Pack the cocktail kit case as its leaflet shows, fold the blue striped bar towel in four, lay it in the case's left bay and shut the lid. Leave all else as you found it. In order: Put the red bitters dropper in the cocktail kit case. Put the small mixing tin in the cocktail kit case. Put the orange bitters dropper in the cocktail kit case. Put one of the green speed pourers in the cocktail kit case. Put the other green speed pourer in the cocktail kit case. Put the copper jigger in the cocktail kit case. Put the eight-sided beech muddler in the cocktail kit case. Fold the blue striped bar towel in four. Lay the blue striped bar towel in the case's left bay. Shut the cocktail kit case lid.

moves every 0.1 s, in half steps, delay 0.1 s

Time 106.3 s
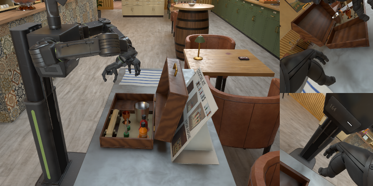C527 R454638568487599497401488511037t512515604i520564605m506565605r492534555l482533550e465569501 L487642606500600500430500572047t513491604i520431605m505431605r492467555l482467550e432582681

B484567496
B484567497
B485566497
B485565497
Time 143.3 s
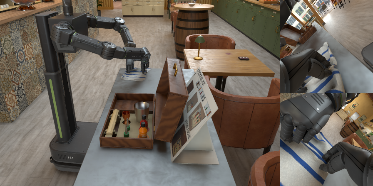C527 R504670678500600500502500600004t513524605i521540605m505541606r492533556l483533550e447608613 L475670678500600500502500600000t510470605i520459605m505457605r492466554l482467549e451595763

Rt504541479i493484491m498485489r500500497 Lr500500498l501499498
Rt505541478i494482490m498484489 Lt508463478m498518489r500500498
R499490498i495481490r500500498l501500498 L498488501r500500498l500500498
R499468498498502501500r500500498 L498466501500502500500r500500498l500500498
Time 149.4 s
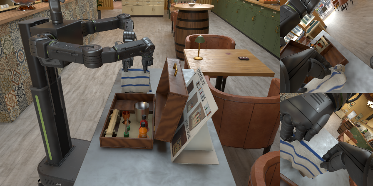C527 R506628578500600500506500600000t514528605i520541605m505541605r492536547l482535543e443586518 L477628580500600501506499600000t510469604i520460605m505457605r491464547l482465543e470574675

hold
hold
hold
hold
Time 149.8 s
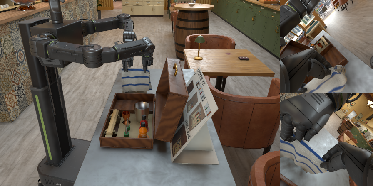C527 R506628578500600500506500600000t514528605i520541605m505541605r492536547l482535543e443586518 L477628580500600501506499600000t510469604i520460605m505457605r491464547l482465543e470574675

hold
hold
hold
hold
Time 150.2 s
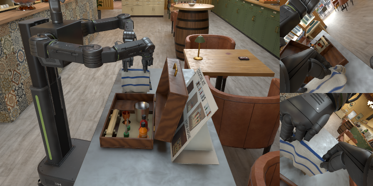C527 R506628578500600500506500600000t514528605i520541605m505541605r492536547l482535543e443586518 L477628580500600501506499600000t510469604i520460605m505457605r491464547l482465543e470574675

hold
hold
hold
hold
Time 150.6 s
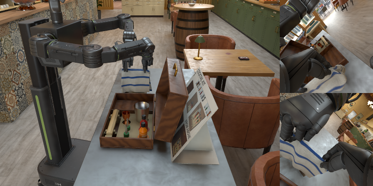C527 R506628578500600500506500600000t514528605i520541605m505541605r492536547l482535543e443586518 L477628580500600501506499600000t510469604i520460605m505457605r491464547l482465543e470574675

hold
hold
hold
hold
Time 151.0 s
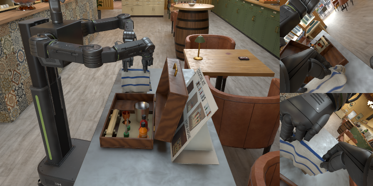C527 R506628578500600500506500600000t514528605i520541605m505541605r492536547l482535543e443586518 L477628580500600501506499600000t510469604i520460605m505457605r491464547l482465543e470574675

hold
hold
hold
hold
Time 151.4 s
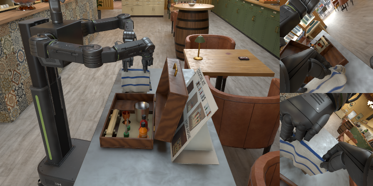C527 R506628578500600500506500600000t514528605i520541605m505541605r492536547l482535543e443586518 L477628580500600501506499600000t510469604i520460605m505457605r491464547l482465543e470574675

hold
hold
hold
hold
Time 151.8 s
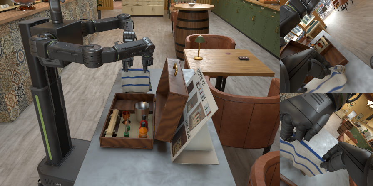C527 R506628578500600500506500600000t514528605i520541605m505541605r492536547l482535543e443586519 L477628580500600501506499600000t510469604i520460605m505457605r491464547l482465543e470574675

hold
hold
hold
hold
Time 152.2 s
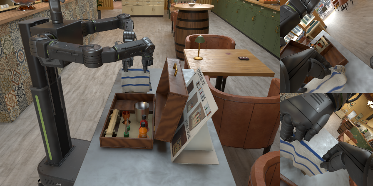C527 R506628578500600500506500600000t514528605i520541605m505541605r492536547l482535543e443586518 L477628580500600501506499600000t510469604i520460605m505457605r491464547l482465543e470574675

hold
hold
hold
R496514471 L496514471
R495530439 L496530441497502499500
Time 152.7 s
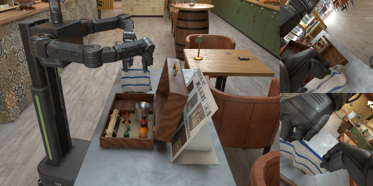C527 R506628578500600500506500600000t514528605i520541605m505541605r492536547l482535543e443586518 L477628580500600501506499600000t510469604i520460605m505457605r491464547l482465543e470574675

R494542411498502501500 L494542411496502500500
R493544395496502500500 L494544397493502499500
R491542396 L490544395491500500500e520528408
R488542400494500501500 L488542400491500500500e515528408
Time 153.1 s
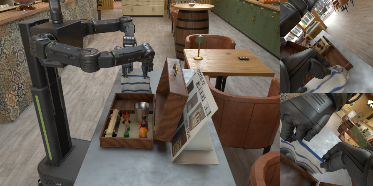C527 R506634566500600499507501600000t514528605i520541605m505541605r492536547l482535543e439590512 L477634568499600499507501600000t510469604i520460605m505457605r491464547l482465543e473578664

R490546408491500500500 L489546409488500499500
R492552416489500501500e485512481 L491552417487500500500
R492556423489500501500 L492558423486500498500
R493558429489500501500 L493562429484500499500
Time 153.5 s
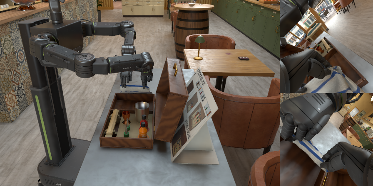C527 R504643549500600495507505600000t514528605i520541605m505541605r492536547l482535543e435593505 L476643551499600493507507600000t510469604i520460605m505457605r491464547l482465543e475583649

R492562432489500501500 L492564432484498499500
R494564436489500501500 L494564436484498499500
R494562440489500501500 L494562440485500501500
R495558446488500499500 L495560446484500499500
